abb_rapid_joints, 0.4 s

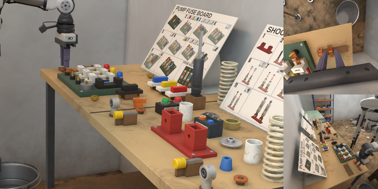R joints -62 102 94 115 81 81 -20, 682 36 806, 0 0 -100, 54 84 0, 24. Torso joints 528. Base. Camera -728 -1085 1208, 84 46 -28, 50 -87 6
MoveAbsJ [-62.2,101.8,94.2,115.5,80.9,81.3,-19.6], vmax, fine, tool0;
g_MoveTo 24.0;
Set_torso [527.8];
Set_base [0.0,0.0,0.0];

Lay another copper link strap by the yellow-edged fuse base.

MoveAbsJ [-62.0,100.4,95.5,115.5,82.8,80.7,-19.9], vmax, fine, tool0;
g_MoveTo 0.0;
